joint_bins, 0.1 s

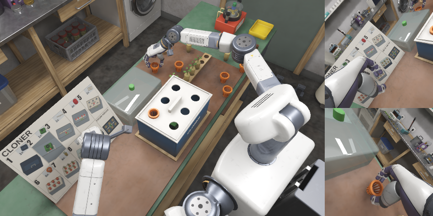R joints 95 34 -107 55 118 -47 -28, 738 -230 67, 0 0 -100, 76 64 0, 46, tips 15 16 125, 24 77 126, 6 76 125, -10 40 66, -22 39 59. L joints 77 72 -49 124 82 -88 35, 469 289 218, -2 1 -100, -97 24 3, 28, tips 15 -25 125, 23 -69 125, 7 -68 125, -10 -40 66, -21 -39 59. Torso joints 643. Base. Camera 37 406 1022, 41 -40 -82, -71 -71 -1

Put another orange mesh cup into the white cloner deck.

128 128 128 128 128 128 128 99 129 129 128 128 127 128 128 127 128 128 128 128 128 128 128 128 128 128 128 128 128 128 75 128 128 128 128 128 128 128 128 128 128 128 128 128 128 128 128 128 128 128
